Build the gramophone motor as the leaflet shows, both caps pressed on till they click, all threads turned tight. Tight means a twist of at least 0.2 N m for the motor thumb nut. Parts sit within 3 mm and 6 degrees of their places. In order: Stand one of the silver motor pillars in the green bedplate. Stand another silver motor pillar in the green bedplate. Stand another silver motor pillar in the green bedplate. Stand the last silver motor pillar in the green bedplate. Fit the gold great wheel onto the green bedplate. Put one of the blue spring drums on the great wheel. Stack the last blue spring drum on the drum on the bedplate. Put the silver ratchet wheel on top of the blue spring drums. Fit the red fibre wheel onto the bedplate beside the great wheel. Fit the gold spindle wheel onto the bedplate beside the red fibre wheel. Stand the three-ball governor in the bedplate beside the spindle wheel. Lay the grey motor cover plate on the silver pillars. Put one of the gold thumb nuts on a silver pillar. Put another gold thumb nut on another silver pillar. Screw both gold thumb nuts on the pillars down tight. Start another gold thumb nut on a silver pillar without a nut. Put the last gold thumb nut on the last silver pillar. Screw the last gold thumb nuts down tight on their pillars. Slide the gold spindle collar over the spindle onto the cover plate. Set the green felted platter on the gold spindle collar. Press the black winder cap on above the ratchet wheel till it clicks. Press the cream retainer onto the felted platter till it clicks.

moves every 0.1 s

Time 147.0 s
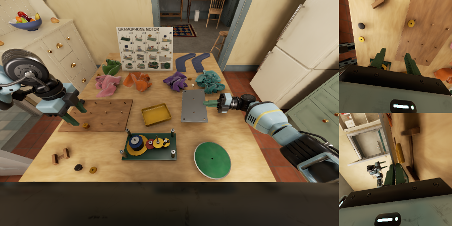C551 R549614359401510512510599499004e604587278 L412594320500600500501500600053e362541261 E500552

R490481500502507512500e499519484
R483482502501513506500e509521473
R478482501500516503500e510521470
R473484500500517502500
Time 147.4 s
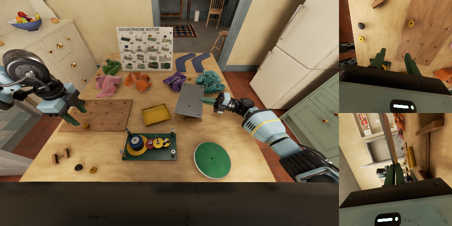C551 R543607360404500529500600500004e606596269 L412594320500600500501500600053e362541261 E500552

R473484501501517501500
R475484500501517501500
R477483499501517501500
R479483497501517501500
